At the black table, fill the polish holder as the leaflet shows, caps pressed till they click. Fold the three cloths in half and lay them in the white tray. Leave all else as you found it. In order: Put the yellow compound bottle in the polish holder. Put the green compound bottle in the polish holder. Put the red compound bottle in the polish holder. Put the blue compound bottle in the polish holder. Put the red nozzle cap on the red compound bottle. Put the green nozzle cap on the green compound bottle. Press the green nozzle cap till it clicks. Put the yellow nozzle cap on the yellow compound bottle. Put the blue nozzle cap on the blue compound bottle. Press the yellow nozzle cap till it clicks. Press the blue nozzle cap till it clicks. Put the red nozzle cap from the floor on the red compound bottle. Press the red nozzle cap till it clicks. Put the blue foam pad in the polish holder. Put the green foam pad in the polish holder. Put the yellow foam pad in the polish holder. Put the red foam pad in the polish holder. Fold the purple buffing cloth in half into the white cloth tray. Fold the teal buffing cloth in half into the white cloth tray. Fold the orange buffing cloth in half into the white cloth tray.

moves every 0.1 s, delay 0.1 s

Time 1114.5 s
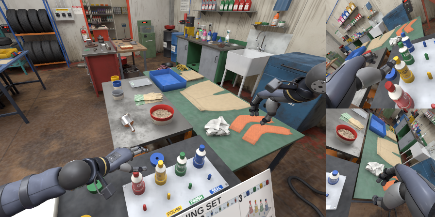C535 R586579350500600501495499600032t515523624i524571626m506571625r490541566l478540559e633538259 L471626330525594522448532421043t571425595i526366606m505367619r483410622l471438601e374588264 E500535

Lt491491494i499500500m499494494r501487490l497482490
Lt497506506i493522519m499521514r501506504l499498499
Lt495521513i491555530m499570518r502546517l502518511
Lt485534512i492581523m501598486r505587496l512559507
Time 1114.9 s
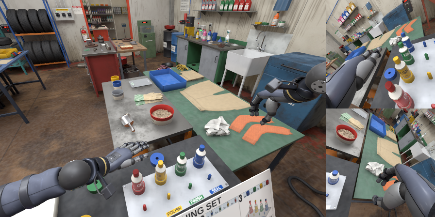C535 R586579350500600501495499600032t515523624i524571626m506571625r490541566l478540559e633538259 L471626330525594522448532421025t558399576i524363604m504355609r483364605l458384591e374588264 E500535

Lt472543503i497565508m502578457r506583459l518572481
Lt471539495m502535457r505547451l514553458
Lt481524494l510519466
Lt490512496i500504499m501502493
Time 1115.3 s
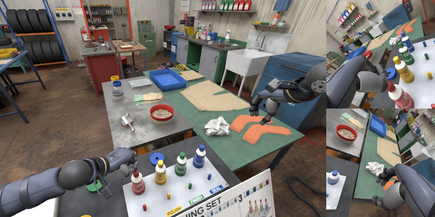C535 R586579350500600501495499600032t515523624i524571626m506571625r490541566l478540559e633538259 L471626330525594522448532421000t532443586i517446626m505455583r490459579l475459577e374588264 E500535

Li500504499m500500495r500500494l501500494
L500501500t497501498
L500502500t498501498
L500505500
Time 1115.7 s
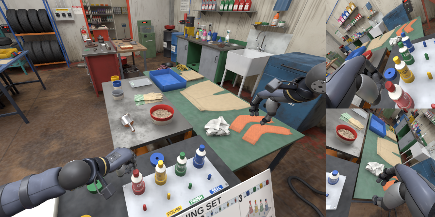C535 R586579350500600501495499600032t515523624i524571626m506571625r490541566l478540559e633538259 L471626330525594522448532421000t522455582i517451625m506456575r490460567l478461560e374588264 E500535

L500507500500501499500
L500507500
L499506500
L500504500501500500500
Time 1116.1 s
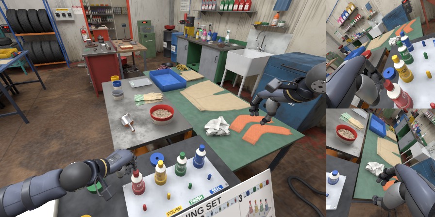C535 R586579350500600501495499600032t515523624i524571626m506571625r490541566l478540559e633538259 L471629330526594521447533422000t521456580i517452625m506456574r490460567l478461559e374589263 E500535

hold
hold
hold
L500501500
L500502499
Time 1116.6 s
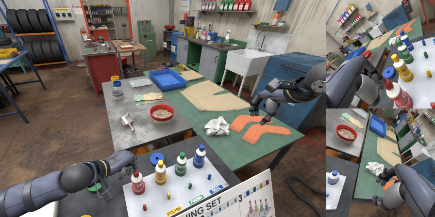C535 R586579350500600501495499600032t515523624i524571626m506571625r490541566l478540559e633538259 L471630330526594522447533422000t521456580i517452625m506456574r490460567l478461559e374590262 E500535

L500503499
L500503500
L500503500
L499504500
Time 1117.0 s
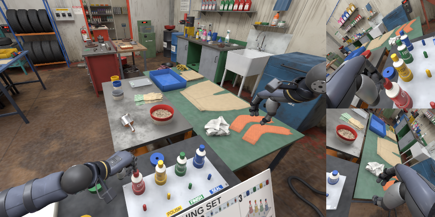C535 R586579350500600501495499600032t515523624i524571626m506571625r490541566l478540559e633538259 L471631330527594522447534422000t521456580i517452625m506456574r490460567l478461559e374590262 E500535

L499506500i500501500
L499507500
L499508500
L499510500
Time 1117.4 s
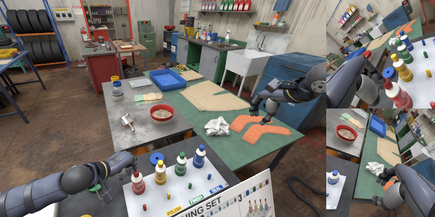C535 R586579350500600501495499600032t515523624i524571626m506571625r490541566l478540559e633538259 L471631331527593523447534422000t521456580i517451625m506456574r490460567l478461559e374590262 E500535

L499511500
L499512500i501503499
L499513500
L499514500i501504499
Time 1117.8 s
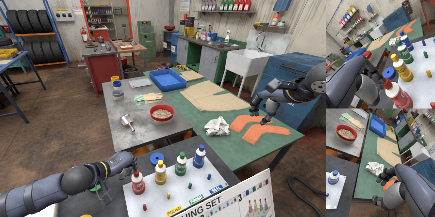C535 R586579350500600501495499600032t515523624i524571626m506571625r490541566l478540559e633538259 L471631331527593524447535423000t521456580i517451625m506456574r490460567l478461559e374591262 E500535

L499516500
L500501502499500500500
L500500501498500501500i500503499
hold
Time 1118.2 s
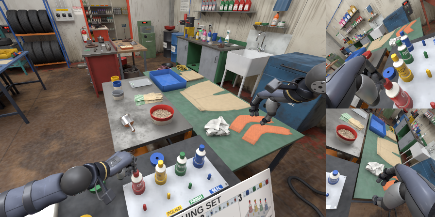C535 R586579350500600501495499600032t515523624i524571626m506571625r490541566l478540559e633538259 L471631331528593524447535423000t521456580i518454624m506456574r490460567l478461559e374590262 E500535

hold
Li500499500
Li500498501
L500500500
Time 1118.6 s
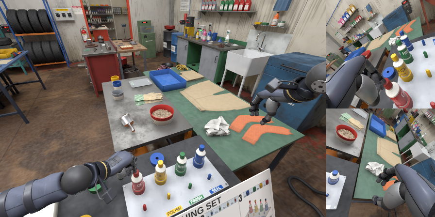C535 R586579350500600501495499600032t515523624i524571626m506571625r490541566l478540559e633538259 L471631331527594523447534422000t521456580i518455624m506456574r490460567l478461559e374590262 E500535

L500495500499499500500
L500489501499500501500i499498501
L502482506499502502500
L504481512498505504500
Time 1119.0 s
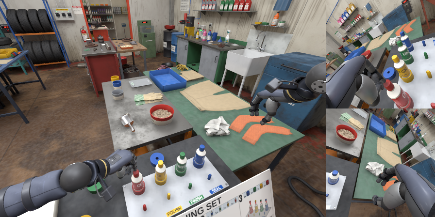C535 R586579350500600501495499600032t515523624i524571626m506571625r490541566l478540559e633538259 L471628331526594522447533422000t521456580i517453624m506456574r490460567l478461559e374589263 E500535

L506488519497508506500
L508496525496510507500
L509501529495511508500
L510503529495511509500
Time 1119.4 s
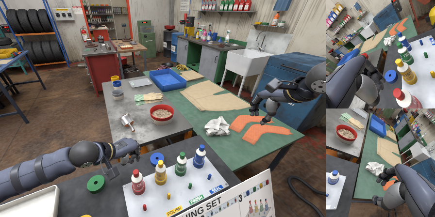C535 R586579350500600501495499600032t515523624i524571626m506571625r490541566l478540559e633538259 L474624339520597514435524428000t521456580i517452625m506456574r490460567l478461559e378585273 E500535

L510503528495511508500
L509503527496511508500
L509504527496511508500
L511507527496512508500
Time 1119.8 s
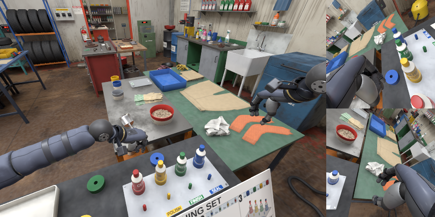C535 R586579350500600501495499600032t515523624i524571626m506571625r490541566l478540559e633538259 L478626351509600505421510439000t521456580i517452625m506456574r490460567l478461559e387582287 E500535

L512514525497512507500
L513522522498511505500e530502521
L513528516499509503500
L512531512500507501500
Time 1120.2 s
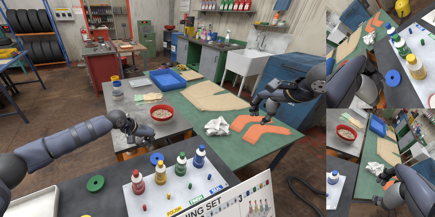C535 R586579350500600501495499600032t515523624i524571626m506571625r490541566l478540559e633538259 L482633361500600499412499453000t521456580i517452625m506456574r490460567l478461559e400582298 E500535

L511534509500507500500
L511533509501507500500
L510530509501506500500
L510527508500505500500
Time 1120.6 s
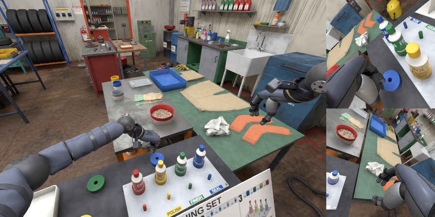C535 R586579350500600501495499600032t515523624i524571626m506571625r490541566l478540559e633538259 L488647366499600499407499463000t521456580i517452625m506456574r490460567l478461559e411588301 E500535

L508521506500504500500
L505515504501503500500
L502507502
hold
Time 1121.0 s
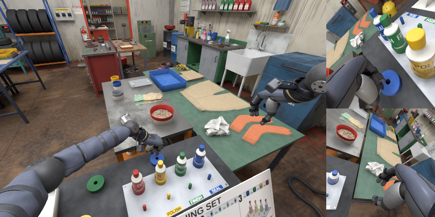C535 R586579350500600501495499600032t515523624i524571626m506571625r490541566l478540559e633538259 L490655368499600499405499468000t521456580i517452625m506456574r490460567l478461559e419593302 E500535

hold
hold
hold
Lt500499508i499492502m500500504
Lt498508529i500473504m499495522
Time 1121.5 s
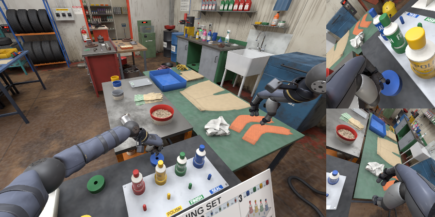C535 R586579350500600501495499600032t515523624i524571626m506571625r490541566l478540559e633538259 L491655368499600499405499468000t521456580i517452625m506456574r490460567l478461559e419593302 E500535

Lt496532542i502456502m499478541
Lt495551533i506456499m501446544l501500500
Lt497545514i505469496m501449527
Lt498527500i504484496m501462508
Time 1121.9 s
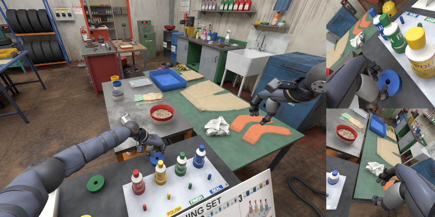C535 R586579350500600501495499600032t515523624i524571626m506571625r490541566l478540559e633538259 L491655368499600499405499468047t517484623i519410628m505434617r490460567l478461559e419593302 E500535

L500500500t500511498i502494498m501483500
Lt500505499
hold
Lt500496501i501502500m500504499
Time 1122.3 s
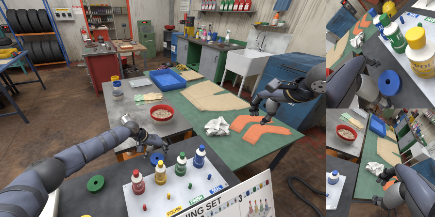C535 R586579350500600501495499600032t515523624i524571626m506571625r490541566l478540559e633538259 L491656368499600499405499468096t515512623i523397625m507394626r490460566l478461559e419593302 E500535

L500502500500501499500t500497501i501500500m500502500r500500499
L501504500t500490503i500504501m500505501r500500497l500499498
L501505500t500496501i500496499m500501500r501500500l501500500
L502505501t500493501i500497499m500503500r500500499l501500500
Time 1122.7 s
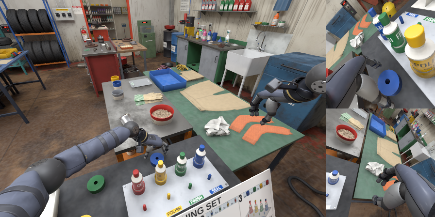C535 R586579350500600501495499600032t515523624i524571626m506571625r490541566l478540559e633538259 L491657368500600499405500468093t515508624i523402627m507397626r490460565l478461559e420594302 E500535

L502505501t500492501i500499500m500504500r500500497l500500498
L501505500t500504499i500498499m499500500r500500501l500500501
L500505500i500499500m500499500
L500506500501501500500r500500502
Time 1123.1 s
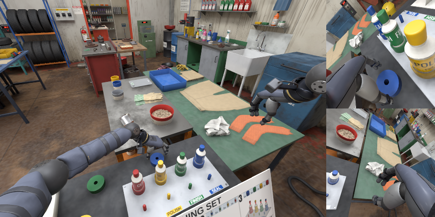C535 R586579350500600501495499600032t515523624i524571626m506571625r490541566l478540559e633538259 L491659368500600499405500469085t515500626i523400626m506401626r490460564l478461558e421595302 E500535

L500506500
L500506500
L501505500
L501505500i500499500
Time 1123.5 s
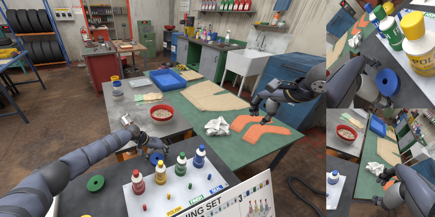C535 R586579350500600501495499600032t515523624i524571626m506571625r490541566l478540559e633538259 L491661369500600500405500469093t515507624i523399626m506399626r490460566l479461560e422596302 E500535

L500506500
L500506500
L500505500i501498499
L500505500
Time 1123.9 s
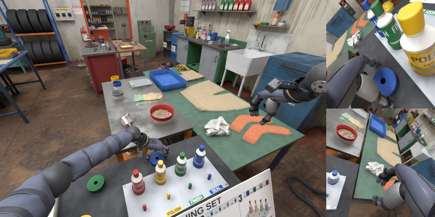C535 R586579350500600501495499600032t515523624i524571626m506571625r490541566l478540559e633538259 L492664369500600500405500469093t515507624i523399626m506399626r490460566l479461560e423597302 E500535

L499506500
L499506500
L500505500
hold
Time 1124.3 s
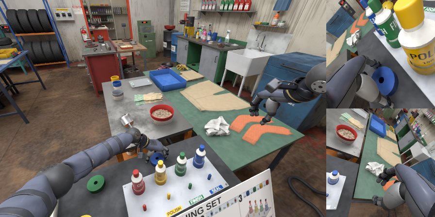C535 R586579350500600501495499600032t515523624i524571626m506571625r490541566l478540559e633538259 L491666369500600500405500469092t515507624i524401626m506399626r490460566l479461560e424598301 E500535

hold
Lt500499500i500497499
Lt500491500i500504499m500508500
Lt500488500i500507499m500511500
Lt500494500i500507499
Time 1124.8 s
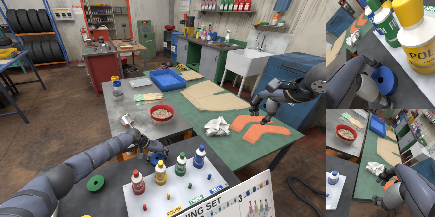C535 R586579350500600501495499600032t515523624i524571626m506571625r490541566l478540559e633538259 L492667369500600500405500469088t515505625i524401627m506401626r490460566l479461560e425598301 E500535

Lt500496500i500502500
Lt500499500i500499500m500500499
Lt500494500i500501500m500502499l500500499
Lt500491500i500504500m500504500r500500497l501500497
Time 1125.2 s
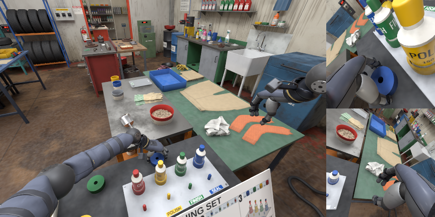C535 R586579350500600501495499600032t515523624i524571626m506571625r490541566l478540559e633538259 L492667369500600500405500469073t516497625i524407626m506409625r490460566l479461560e425598301 E500535

hold
Lt500492500i500504500m500506500r500500497l501500497
Lr500500497l501500497
Lr500500497
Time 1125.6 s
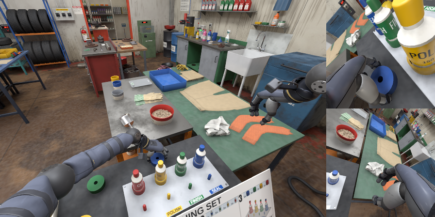C535 R586579350500600501495499600032t515523624i524571626m506571625r490541566l478540559e633538259 L492667369500600500405500469069t516494624i524410626m506410625r490460563l479461557e425598301 E500535

Lt500495500i500501500m500503500r500500497l500500498
Lt500497500r500499498l500499499
Lt500498500m500502500r499498500
Lt500499500i500499500l500499501
Lm500501500r500499502l500500502
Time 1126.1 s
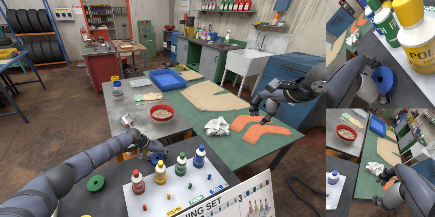C535 R586579350500600501495499600032t515523624i524571626m506571625r490541566l478540559e633538259 L492667369500600500405500469067t516493624i524411626m506411625r490460560l479460554e425598301 E500535

Lt499500500r500500502l500500502
Lr500500502l500501502
Lr500501502l500501502
hold
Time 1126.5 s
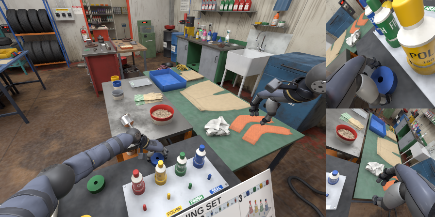C535 R586579350500600501495499600032t515523624i524571626m506571625r490541566l478540559e633538259 L492667369500600500405500469069t515494624i524410626m506411625r490459562l479460556e425598301 E500535

Lr500500502
Lt501495500i500502500m500503499r500500501
Lt501492500i500504500m500505499r500499498l501499498
Lt501492500r500500497
Lt500491500i500504500m500506500l501499498
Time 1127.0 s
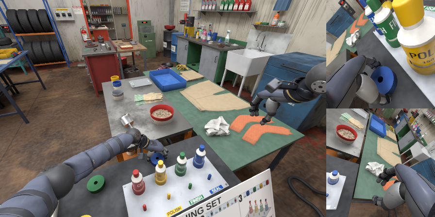C535 R586579350500600501495499600032t515523624i524571626m506571625r490541566l478540559e633538259 L492667369500600500405500469067t515493624i524411626m506412625r490459563l479461557e425598301 E500535

Lr500500497l500500498
Lt500491500m500506500l500500498
Lt500492500r500500497l500500498
Lt500494500m500504500r500499498l500499498
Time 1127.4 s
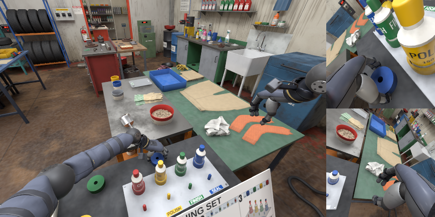C535 R586579350500600501495499600032t515523624i524571626m506571625r490541566l478540559e633538259 L492667369500600500405500469064t515492625i524412625m506413625r490459560l479460554e425598301 E500535

Lt500496500i500501500m500503500
Lt500497500r500499500l500500501
Lt500498500i500499500m500502500r500500502
L500496500t500499500r500500503l501501503
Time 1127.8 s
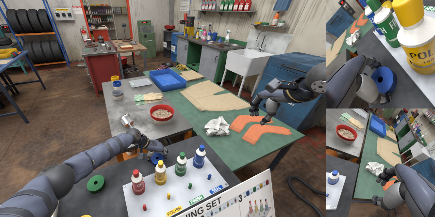C535 R586579350500600501495499600032t515523624i524571626m506571625r490541566l478540559e633538259 L492667369500600500405500469064t516492625i524413625m506413625r490458558l478459553e425598301 E500535

L500489500m500501500r500501503e494493502
L499481500m500502500r500501503l500501502e490489503
L499474499t500497500i500501500l500500501e488487503
L500467499t500496500m500503499r499500500e488486504
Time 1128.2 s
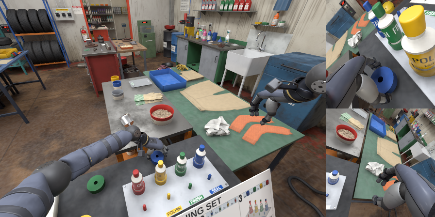C535 R586579350500600501495499600032t515523624i524571626m506571625r490541566l478540559e633538259 L491661369500600500405500469065t516492625i524412625m506413625r490460562l479461556e423596302 E500535

L500463500i500502500r499499499l500499499e488484504
L500461501r500499498e489483504
L500461500i500501500e490482504
L500462500499499500500t500497500m500502500r501500500e492482504
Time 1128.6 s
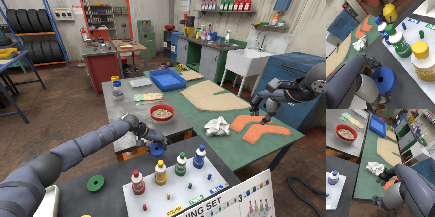C535 R586579350500600501495499600032t515523624i524571626m506571625r490541566l478540559e633538259 L491645369500600500405500469064t516492625i524413625m506413625r490459561l478460555e418589304 E500535

L499461500t500498500i499500500r500500501l501501501e493482504
L501461499r500501502e494483503
L504462498t500499500i500499500m500501500l500501502e497483504
L513469495r500500502e502486505
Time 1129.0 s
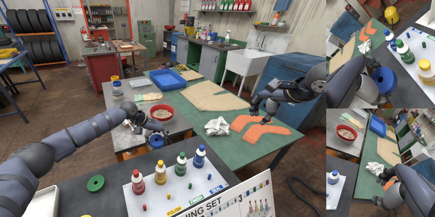C535 R586579350500600501495499600032t515523624i524571626m506571625r490541566l478540559e633538259 L492628368500600500405500468064t516492625i523413625m506413625r490459562l479460556e414581306 E500535

L524480491e509491506
L532491487t500497500i500501500m500502500e514496506
L536496486t500496500m500503500r500500499e517498506
L536499485i500502500l501499499e518499506
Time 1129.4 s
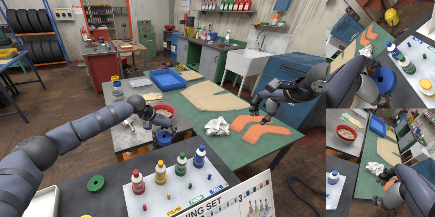C535 R586579350500600501495499600032t515523624i524571626m506571625r490541566l478540559e633538259 L502621364500600499405500468064t515492625i524412625m506413625r490459564l478461557e418577308 E500535

L536500485i500501500r499500498e519500505
L536500486t500497500m500502500e521499505
L536500486t500498500
L536500485r500500501
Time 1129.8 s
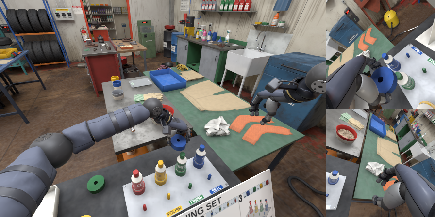C535 R586579350500600501495499600032t515523624i524571626m506571625r490541566l478540559e633538259 L518621358500600499405500468064t516492625i524413625m506413625r490459562l479460556e426577311 E500535

L536499485501500499500i500499500l500501501
L536499485t500499500m500501500
L535500485r500500501
L535501485
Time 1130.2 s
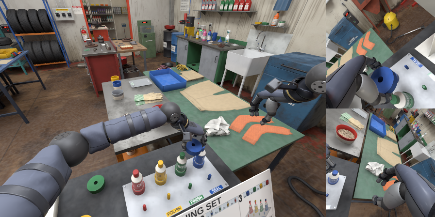C535 R586579350500600501495499600032t515523624i524571626m506571625r490541566l478540559e633538259 L534621352501600500405500468065t515492624i524412625m506413625r490459563l478461557e437577312 E500535

L535502485t500497500i500501500m500502500
L532506485t500496500m500503500r500500499e527499500
L527511485i500502500l501499499e521499499
L519512488i500501500e515495500
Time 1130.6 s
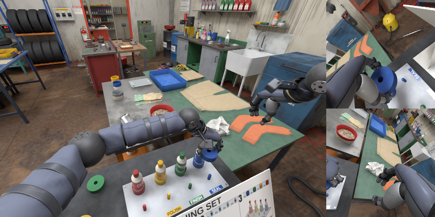C535 R585579350500600501495499600032t515523624i524571626m506571625r490541566l478540559e633538259 L548623345500600500405500468064t516492624i524412625m506413625r490459563l478461557e449577312 E500535

L512511491t500497500m500502500e509496500
L506507495t500498500e506499500
L503504497
Lr500500501l500501501
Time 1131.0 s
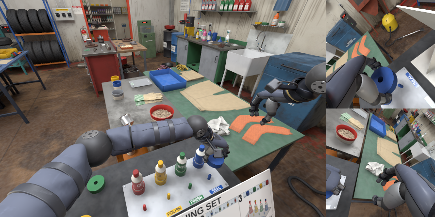C535 R586579350500600501495499600032t515523624i524571626m506571625r490541566l478540559e633538259 L553627342501600500405501468064t516492624i524412625m506413625r490459562l479460556e454576312 E500535

Lt500499500i500499500
Lm500501500
Lr500500501l500500501
Lt500498500i500501500m500502500
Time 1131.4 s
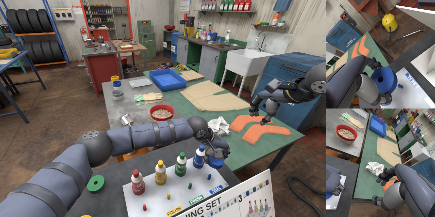C535 R586579350500600501495499600032t515523624i524571626m506571625r490541566l478540559e633538259 L554627342501600500405501468065t515492624i524412625m506413626r490459563l479461557e454576312 E500535

L499502500t500493500i500503500m500504499r500500499l501500500
L499505500t500491500i500504500m500505499r500500497l501499497
L500509499t500491500m500505499
L500513499t500491499i499504500m500506499r500500497
